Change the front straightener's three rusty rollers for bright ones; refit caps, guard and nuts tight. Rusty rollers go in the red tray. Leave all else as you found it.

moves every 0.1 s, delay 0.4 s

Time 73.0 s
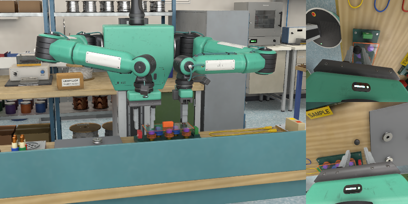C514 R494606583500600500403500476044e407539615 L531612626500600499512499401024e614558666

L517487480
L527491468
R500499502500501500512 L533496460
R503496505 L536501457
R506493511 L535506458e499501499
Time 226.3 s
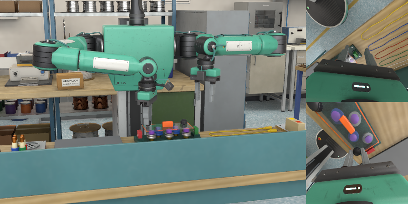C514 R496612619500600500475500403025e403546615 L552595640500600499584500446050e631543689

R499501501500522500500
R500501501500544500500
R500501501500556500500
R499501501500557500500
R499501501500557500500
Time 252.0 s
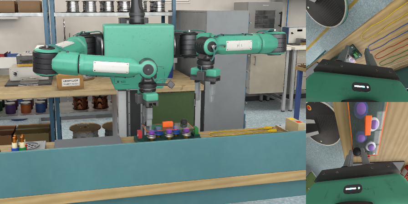C514 R496613619500600500536500407024e403551615 L552595640500600499584500446050e631541690

hold
R499500501500488500500
R499500501500466500500e501498500
R499499501500449500500
R499499501500444500500
R499500501500443500500
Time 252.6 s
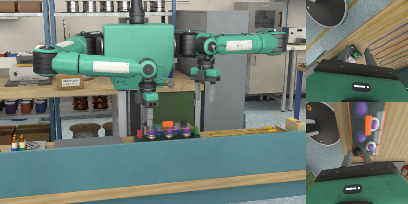C514 R496613619500600500537500407033e403551615 L552595640500600499584500446050e631541690

R500499501500443499500
R500499501500443499500
R499499501500442500500
R499499501500443500500e501494499
R499499501500443500500
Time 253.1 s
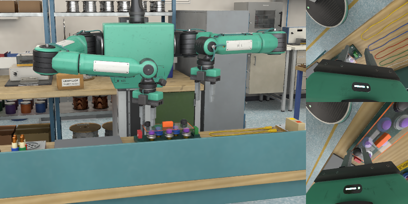C514 R496614619500600500596500472033e403550615 L552595640500600499584500446050e631540690

R499499501500443500500
R499498501500443499500
R499499501500443499500
R499499501500443500500
R499499501500443500500e501497499
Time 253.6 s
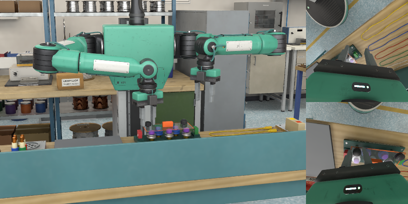C514 R496614619500600500580500560033e403549615 L552595640500600499584500446050e631542690

R499500501500442500500
R499499501500455500500
R499500501500477500500
hold
hold
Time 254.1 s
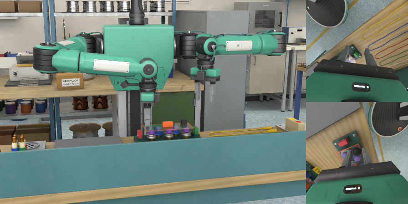C514 R496613619500600500479500598033e403547615 L552595640500600499584500446050e631541690

hold
R499499501500500499467
hold
hold
hold
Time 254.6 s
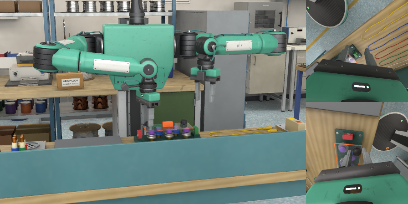C514 R496614619500600500451500587033e403548615 L552595640500600499584500446050e631541690

R499499501500513500500
R499499501500534500500
R499499501500550500500
R499499501500556500500
R499499501500558500500e501498499
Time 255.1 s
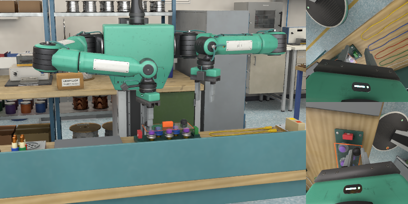C514 R496614619500600500456500590024e403548615 L552595640500600499584500446050e631541690

R499499501500558500500
R499499501500557500500
R499499501500557500500
R499499501500557500500
R499499501500557500500
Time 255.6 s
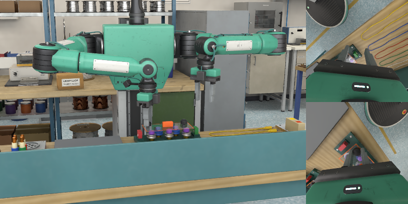C514 R496614619500600500540500592024e403548615 L552595640500600499584500446050e631541690

R499499501500558500500
R499499501500558500500
R499499501500558500500e501502500
R499499501500557500500
R499499501500558500500
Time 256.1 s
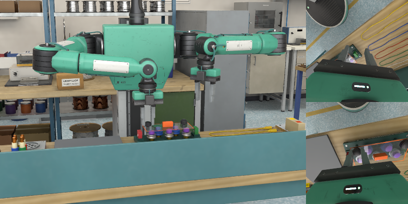C514 R496614619500600500600500503024e403550615 L552595640500600499584500446050e631541690

R499499501500559500500e499503500
R499499501500547500500
R499499501500525499500
hold
hold
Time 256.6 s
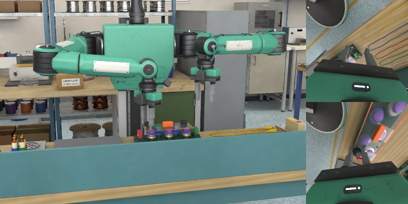C514 R496614619500600500564500423026e403551615 L552595640500600499584500446050e631541690

R499499501500501500526
hold
hold
R499500501500500500500
R499499501
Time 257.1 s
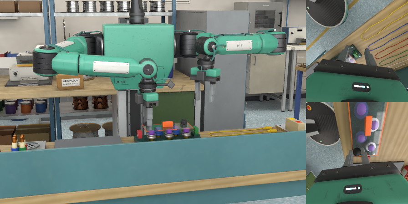C514 R496614619500600500536500407034e403551615 L552595640500600499584500446050e631541690

R499494501
R499486501
R498474501500497500500
R496465503500493500500
R490461507500490500500
R482465511500489500500
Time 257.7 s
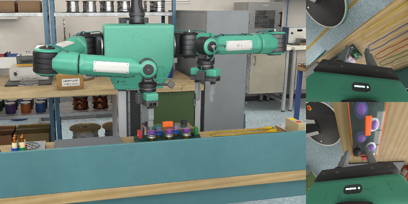C514 R496612619500600500536500407050e403550615 L552595640500600499584500446050e631541690

R479478513500490500500
R480492513500490500500e482493505
R486499509500489500500e488499503
R492499505500490500500e493500502
R497499502500494500500
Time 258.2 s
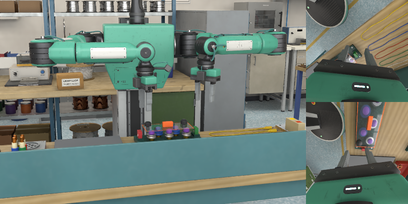C514 R491596622500600500549500413050e397542616 L552595640500600499584500446050e631541690

R498501502
hold
R499499501500500500500
hold
hold
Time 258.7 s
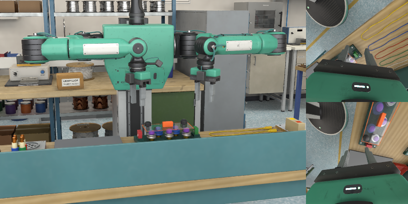C514 R486595625500600500561500421050e393541617 L552595640500600499584500446050e631542690

hold
hold
hold
hold
hold
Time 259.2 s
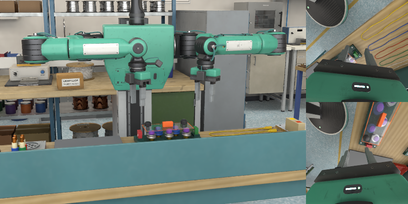C514 R486595625500600500561500421050e393541617 L552595640500600499584500446050e631541690

hold
hold
hold
hold
hold
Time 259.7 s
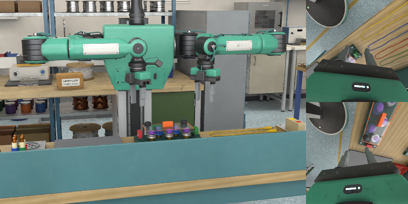C514 R486595625500600500561500421050e393541617 L552595640500600499584500446050e631541690

done
